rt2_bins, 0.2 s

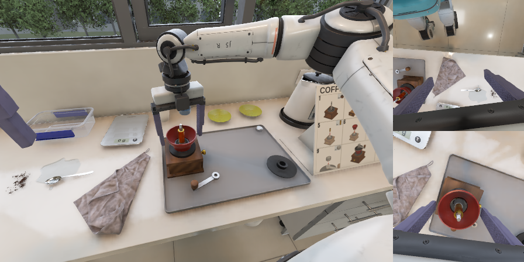R 511 -145 133, 0 0 -100, -4 -100 0, 114. L 380 179 331, 0 0 -100, 0 100 0, 128. Base. Camera 148 -35 466, 70 -31 -64, -41 -91 0

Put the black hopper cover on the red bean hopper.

0 128 127 137 128 128 128 28 128 128 128 128 128 128 0 128 128 128
